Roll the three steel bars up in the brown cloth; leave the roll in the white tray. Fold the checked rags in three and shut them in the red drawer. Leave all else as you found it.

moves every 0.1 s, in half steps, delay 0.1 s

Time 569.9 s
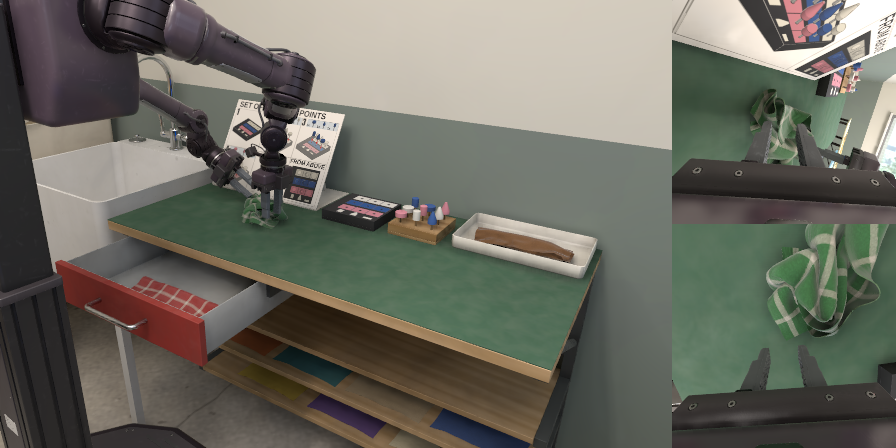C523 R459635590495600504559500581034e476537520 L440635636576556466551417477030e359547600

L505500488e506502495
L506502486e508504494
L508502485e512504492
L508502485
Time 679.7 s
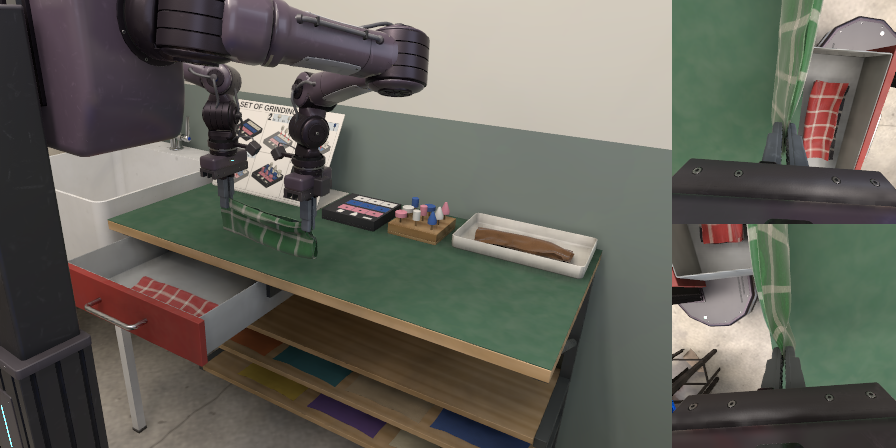C523 R479616523500600500554500584004e511521465 L429616556501600500446501416005e357522571

B473558502
B474555502
B476551502
B478547502
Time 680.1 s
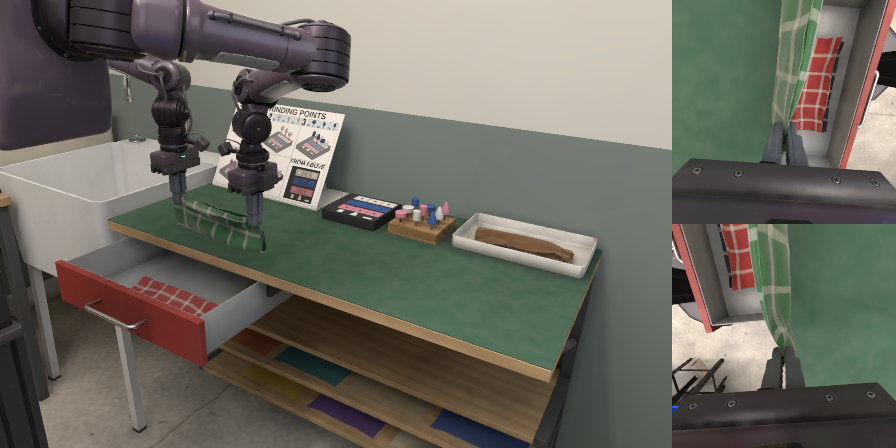C523 R454616528500600500554500584004e490521470 L403616561501600500446501416005e335522574

B480541502
B483535501
B487529501
B490522500
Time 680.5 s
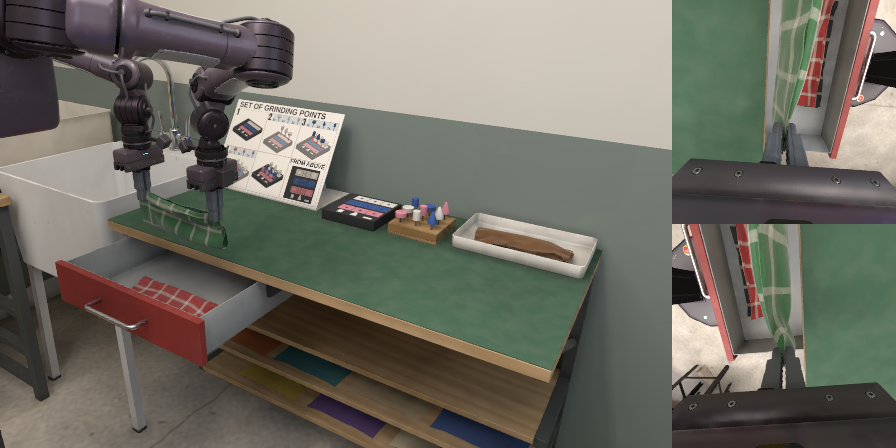C523 R433616532500600500554500584004e470521474 L382616564501600500447501415005e314522577

B493514500
B497507500
hold
hold
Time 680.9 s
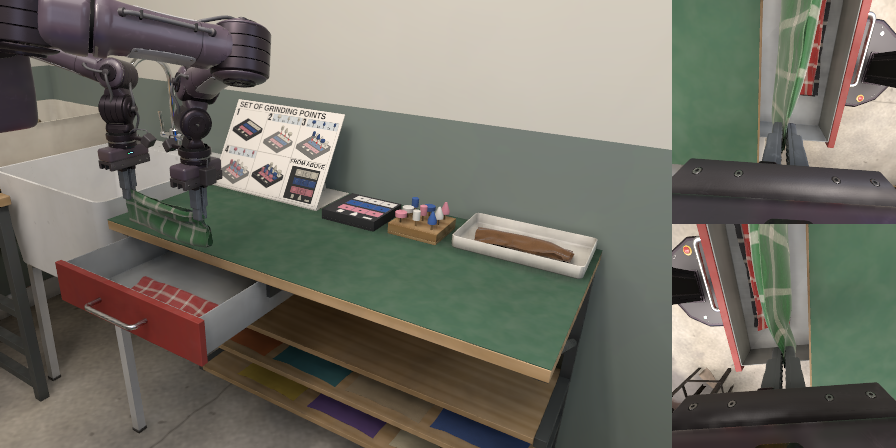C523 R425616534500600500554500584004e462521475 L375616566501600500447501415005e307522579

hold
hold
hold
hold
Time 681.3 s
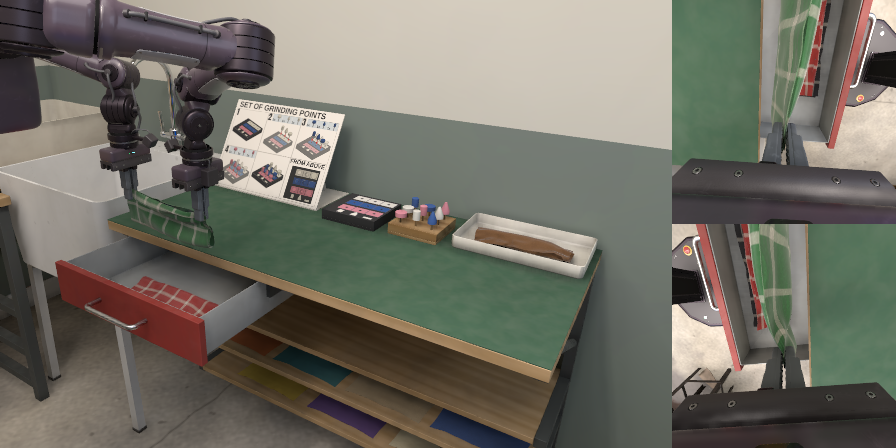C523 R426616534500600500554500584004e462521475 L376616566501600500447501415005e307522579

hold
hold
hold
hold
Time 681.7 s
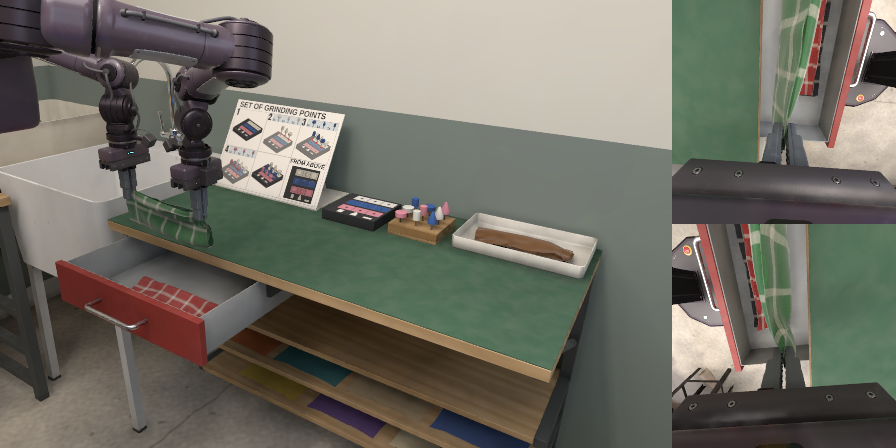C523 R426616534500600500554500584004e462521475 L375616566501600500447501415005e307522579

hold
hold
R501506497 L499506498
R501518497 L501518497
R503532496 L503532496
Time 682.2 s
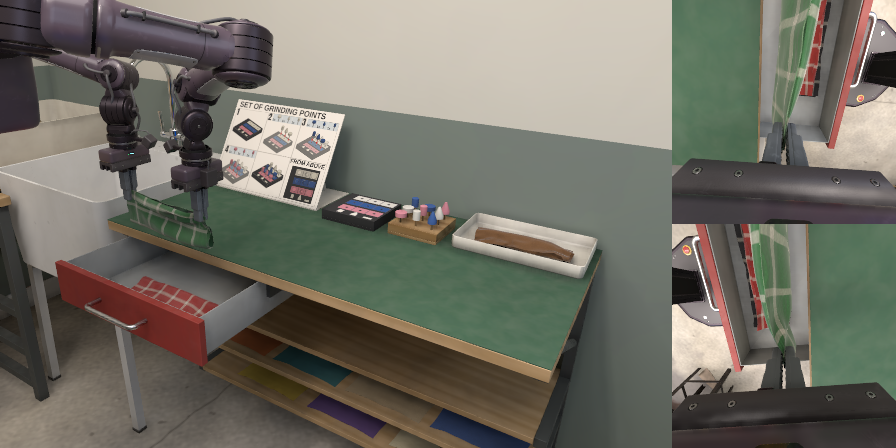C523 R426617534500600500554500584004e462521475 L375617566501600500447501415005e307523579

R504544494502500499500 L504544496
R504554494 L506554495502500499500
R504560496502500499500 L504560494
R504562496 L504560496
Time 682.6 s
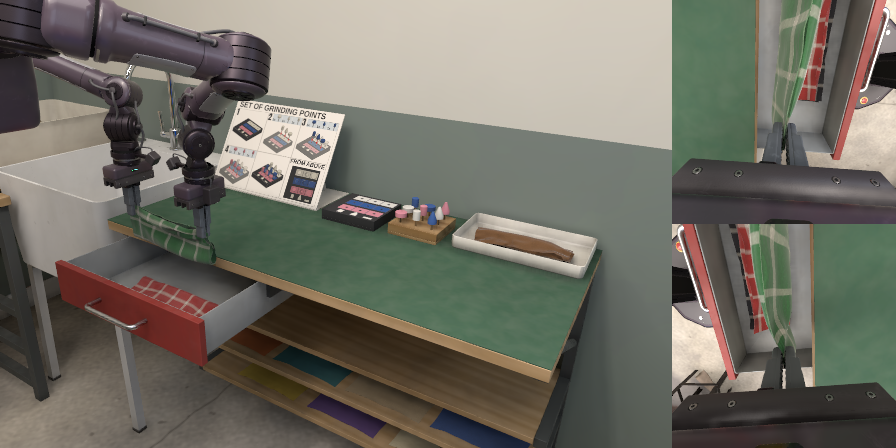C523 R427628533500600500554500584004e461526475 L376628565501600501447501415005e309528577

R504560496504500498500 L504560496502502499500
R504556496 L504556496
R505550497 L504552498502500499500
R503546501502500499500e486518512 L503546501
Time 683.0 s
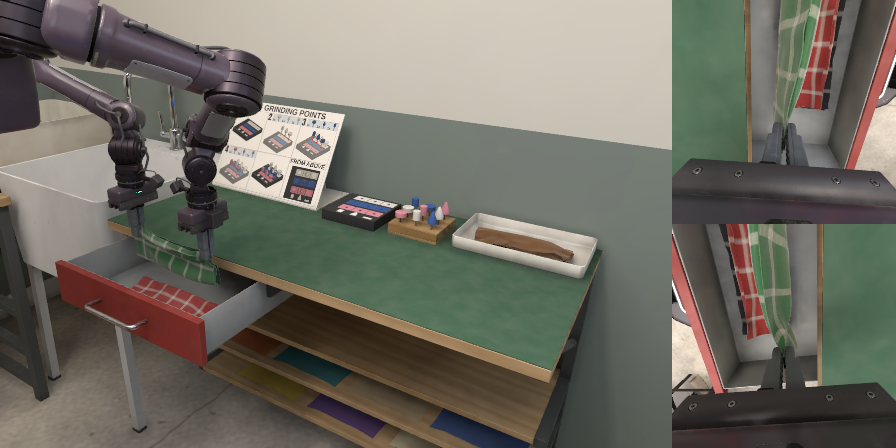C523 R429643532501600502554498584004e458534475 L378643565501600501446502416005e314536574

R501544502 L502542504504500498500e517516489
R502540504504500498500 L501540502e515514490
R501536502 L501536502
R500532500 L500532500501500497500
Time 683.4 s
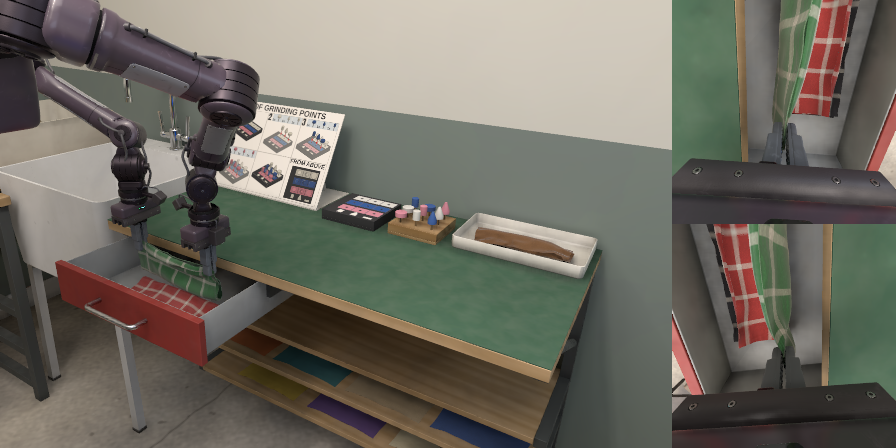C523 R429651533502600503554497584004e455537477 L378651565501600503446503416005e316539572

R498528496502500499500 L498528496503500496500
R495524494503500496500 L495524494
R495520489503500496500 L493520490504500498500
R491518487504500498500 L491518487
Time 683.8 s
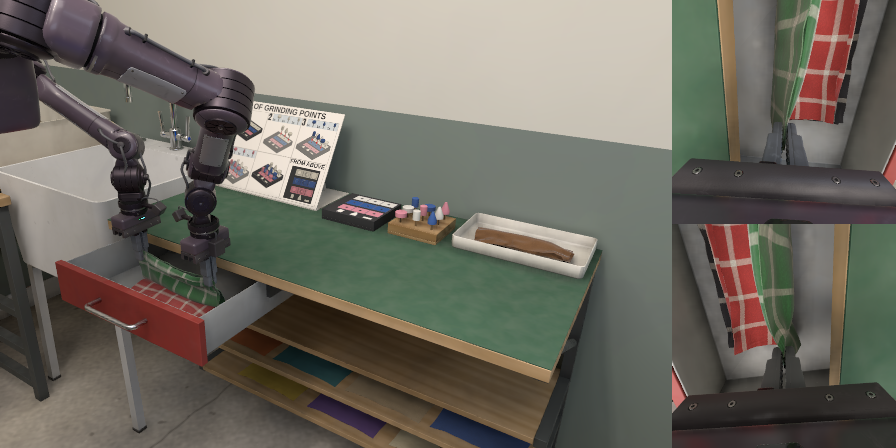C523 R429658532503600504554495584004e453540478 L378658565503600504446505416005e317542570

R490516485 L490516485
R489514483502500499500 L489514483502500499500
R488514481504500498500 L488514481504500498500
R488512481 L487512482
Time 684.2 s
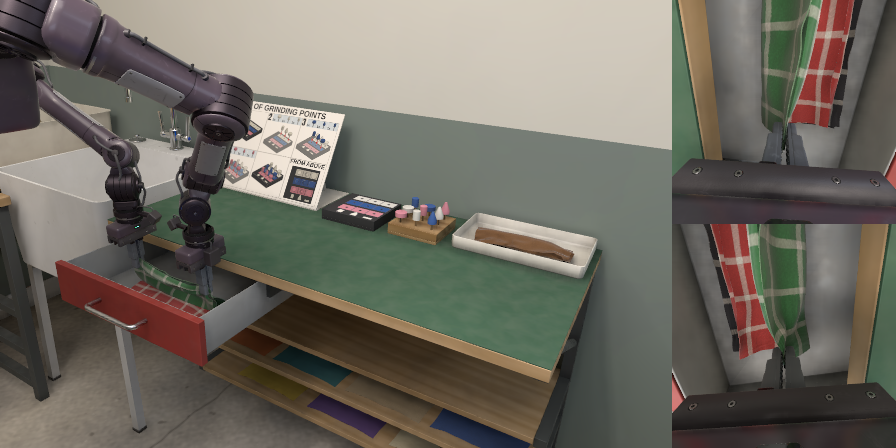C523 R427662529504600506554493584004e453543476 L376662561504600506446507416005e316544569

R488512479504500498500 L486512480503500496500
R486512480 L488512479
R488510481503500496500 L488510481504500498500
R489508483 L489508483
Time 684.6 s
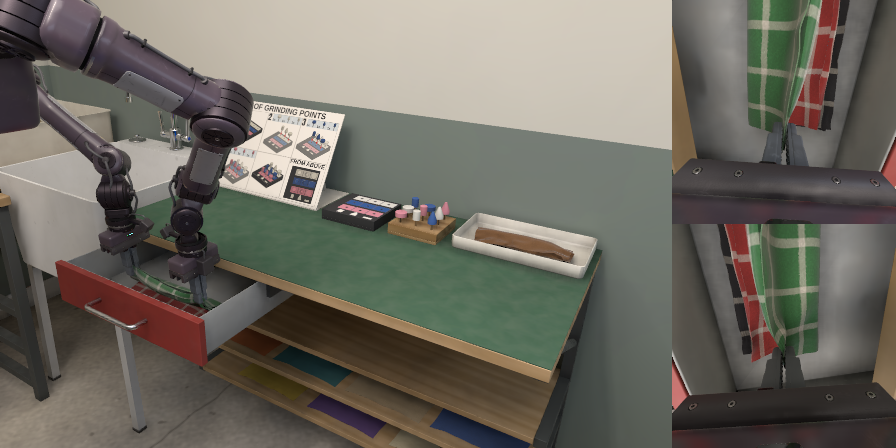C523 R424665525506599508553490584004e453545473 L373665557506599508447510416005e313547568

R489508483504500498500 L487510482502500499500
R490508485 L488508484502500499500
R491506487502500499500 L491506487502500499500
R493504490 L495502489502500499500
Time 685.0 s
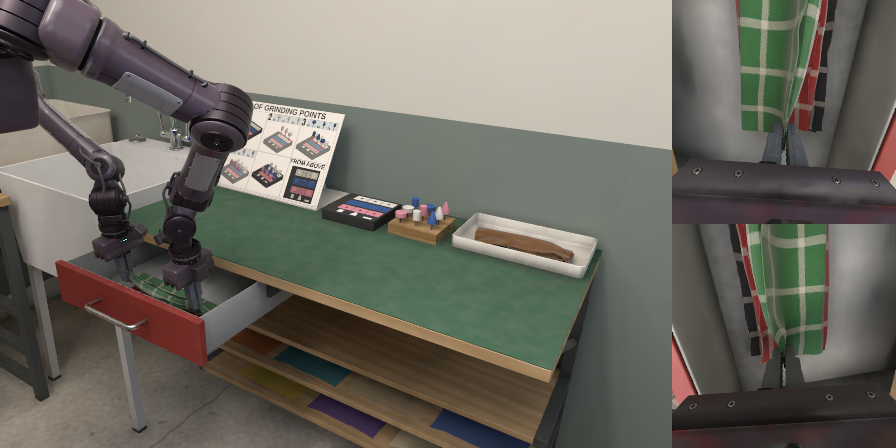C523 R422667522506599510553488584004e453546471 L371667554506599510447511416005e312548567

R497502495502500499500 L496502493
R499500498 L496500496e505496502
hold
hold
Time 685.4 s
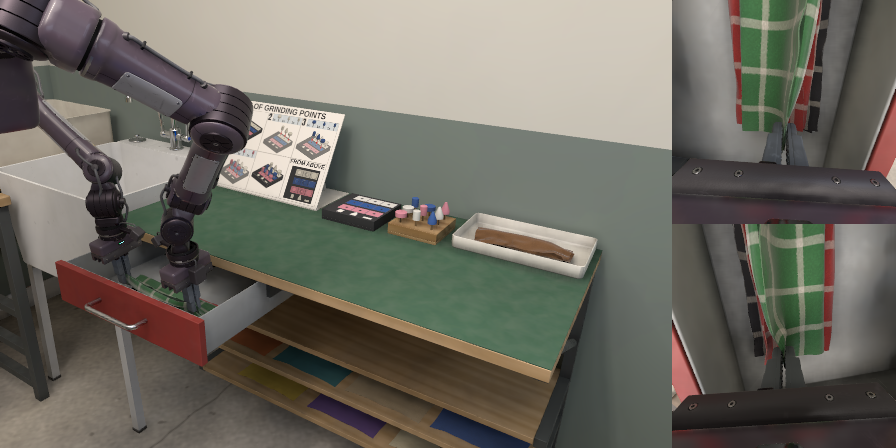C523 R422667521507599511553488584004e453546471 L370667553506599510447512416005e312548567

hold
hold
L500498500
hold
L500498500
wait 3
R499498498500500500520 L500500500502500499519
hold
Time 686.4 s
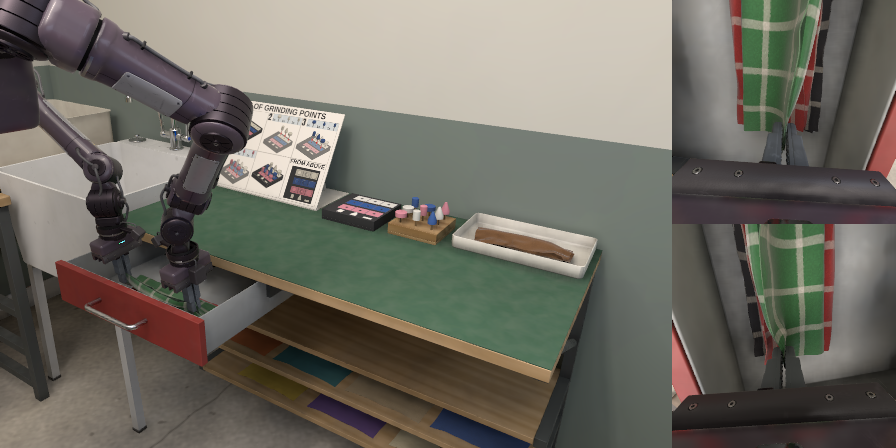C523 R422667521507599511553488584004e453547471 L371667553506599510447512416005e313548567

hold
hold
hold
hold
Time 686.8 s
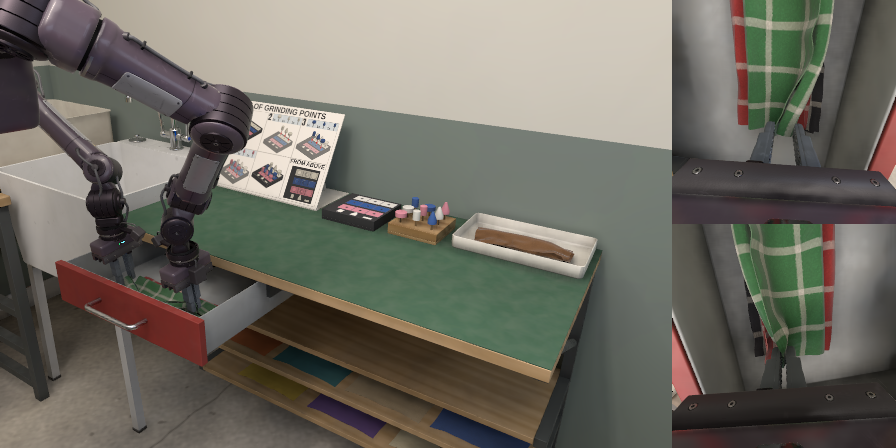C523 R422667521507599510553488584012e453546471 L371667553507599511447513416024e313548567

hold
L499498498
hold
R498498496 L498498496
R497498495 L496498496
R494498492e499496507 L495500494
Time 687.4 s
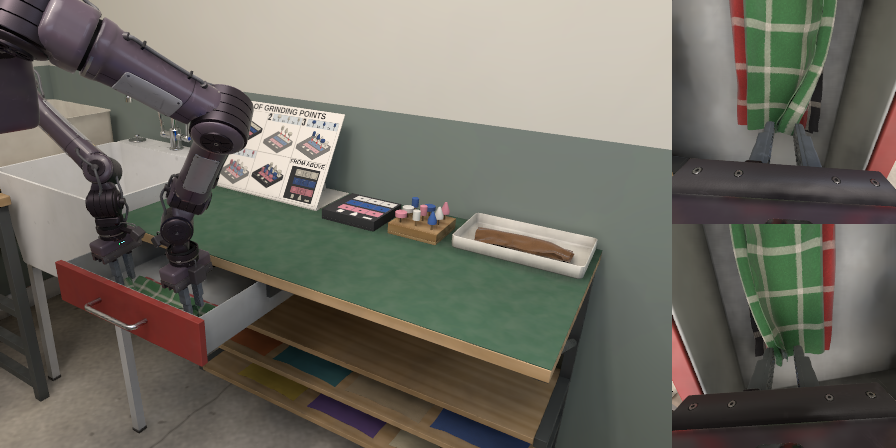C523 R422667521507599511553488584024e453546470 L371667553507599511447513416024e313548567

R492500488 L493500490498500501500
R491498487498500501500 L491498487
R489498483 L490498485498500501500
R489498483498500501500 L489498483498500501500
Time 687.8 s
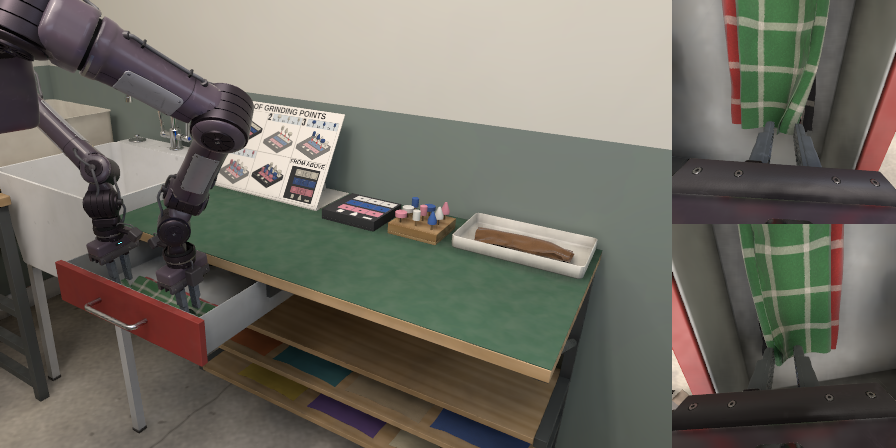C523 R420667519506599510553488584024e453546471 L369667551506599510447511416024e312548567

R489498483496500502500 L489498483498500501500
R490496485496500502500 L490496485496500502500
R492490488496500502500 L492490488496500502500
R496486491496500502500 L494484492496500502500
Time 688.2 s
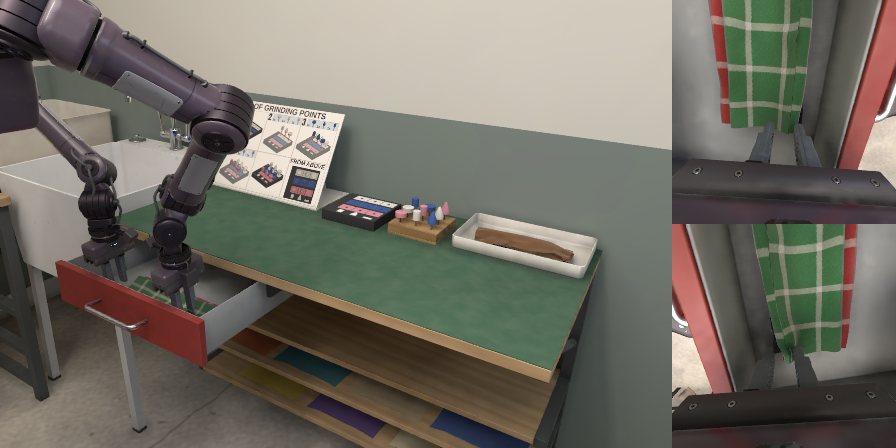C523 R418666515505600507554491584024e454546470 L367666547505600507447509416024e311549567

R498480496497500504500 L496480497496500502500
R498472501496500504500 L500474500496500504500
R502466504495500503500 L502468504496500504500
R504464504495500503500 L504464507495500503500
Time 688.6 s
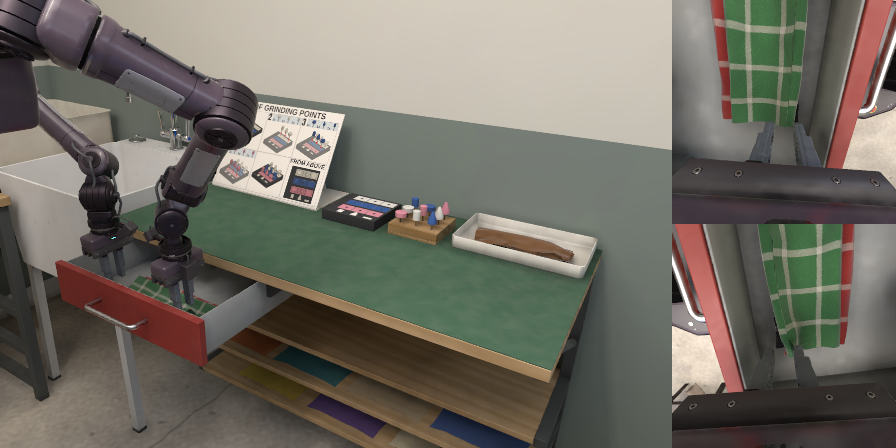C523 R418661515503600504554495584024e455544469 L367662547503600504446505416024e310547568

R505464506495500503500 L504464507495500503500
R504466507496500502500 L505464506496500502500
R503472505496500502500 L502472504496500502500
R502480504 L502482504e510488506
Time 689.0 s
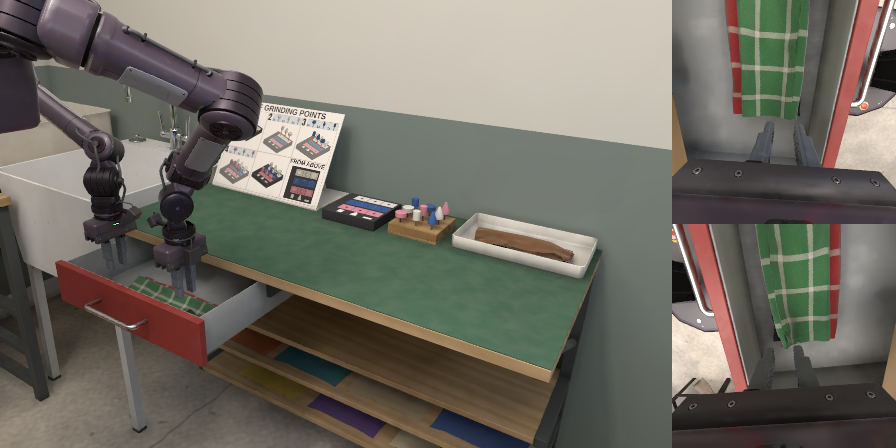C523 R419654517501600501554499584024e457541469 L368654549501600501446501416024e309543571

R500490500 L501488502
R499496498
hold
hold
hold
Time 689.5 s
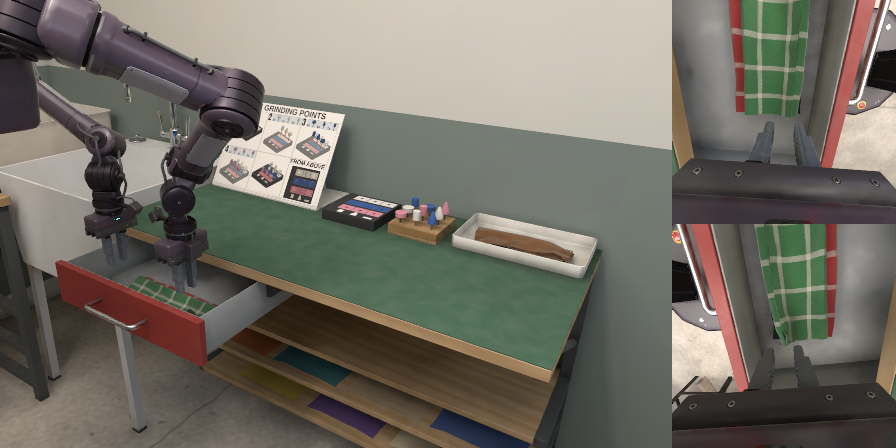C523 R419652517500600500554500584024e458539469 L368652549501600500446501416024e309541572

R502504504500500500483 L501504502500500500482
R504510509502500499500 L502510504
R508516516504500498500 L505516506504500498500
R512522521504500498500e488504517 L506522508505500497500
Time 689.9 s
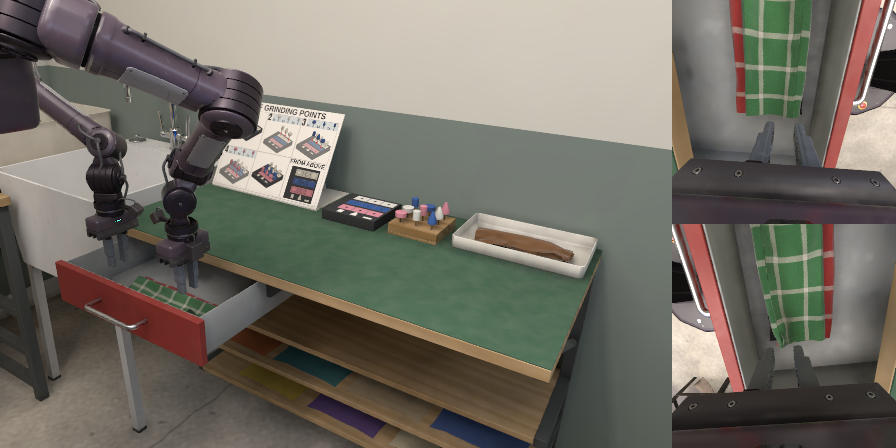C523 R420654519501600501554499584020e457540470 L369654550501600500446501416024e310542571

R512528521504500498500 L507528510505500497500
R512532519505500497500 L507532510
R506534513 L505534506504500498500
R504532507 L503532501
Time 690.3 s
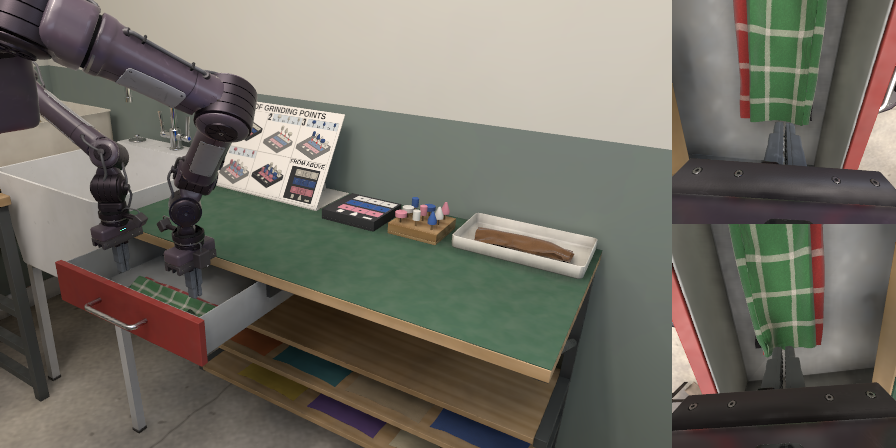C523 R423661523502600504554495584003e455542473 L371660553502600504447504416002e312544570

R497528499 L497530499
R494526492500500500500 L496526496498500501500
R491520487496500502500 L495522489496500502500
R489516483495500503500 L492516488495500503500
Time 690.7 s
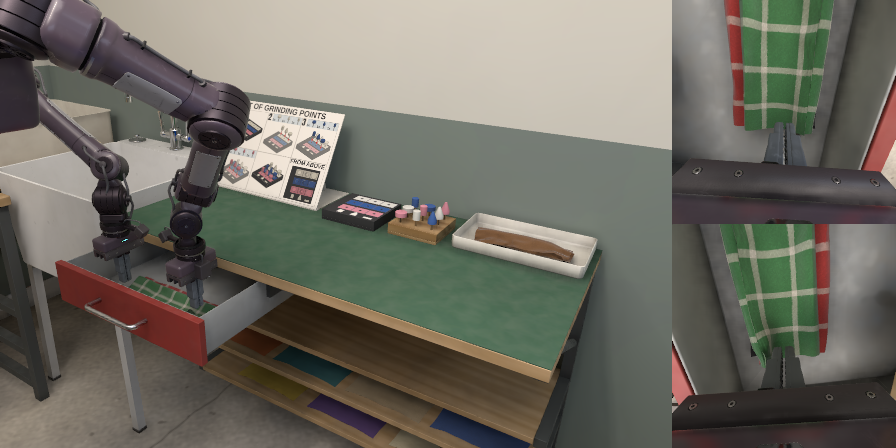C523 R422668522502600503554497584003e451547474 L370668552502600503446503416002e314549567

R488512481495500503500 L491512487493500504500
R485510478493500504500 L491508487493500504500
R486508480494500505500 L491508487495500503500
R488508481496500504500 L491508487495500503500
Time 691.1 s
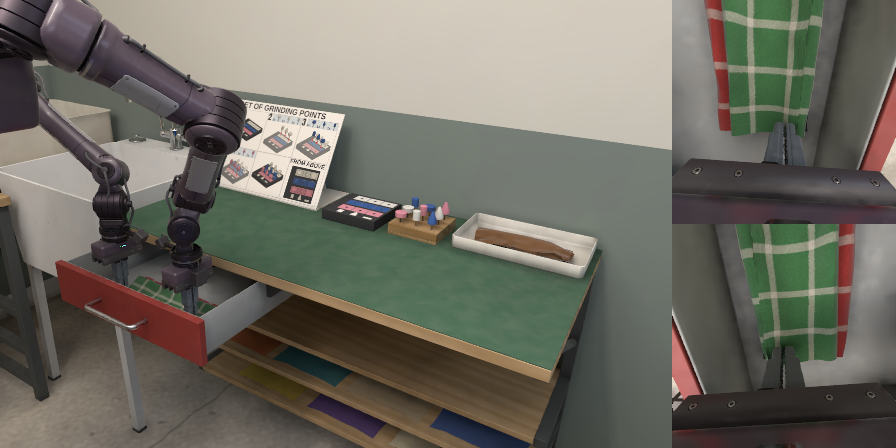C523 R420670519499600498554502584003e450548474 L369670550499600498446498416002e315550566

R492508484495500503500 L495508489496500504500
R492510488495500503500 L496510493496500504500
R495514494 L497514495
R497514495498500501500 L496514497498500501500
